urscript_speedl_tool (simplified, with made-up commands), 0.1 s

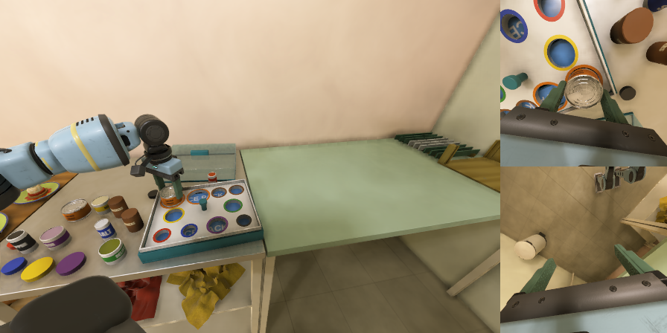R 422 114 -92, 0 100 0, -87 0 49, 110. L -257 374 443, 0 100 -1, -90 0 43, 63. Base. Head 30 32. Camera 450, 0 53 85, 100 0 0

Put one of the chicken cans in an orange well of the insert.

right: speedl(in_tool([0.000, 0.000, 0.000, 0.00, 0.00, 0.00]), a=5)
right: rq_move(0)
left: speedl(in_tool([-0.003, 0.001, 0.042, 0.00, 0.00, 0.00]), a=5)
left: rq_move(120)
set_base([0.000, 0.000, 0.00])
set_head([0.00, 0.00])
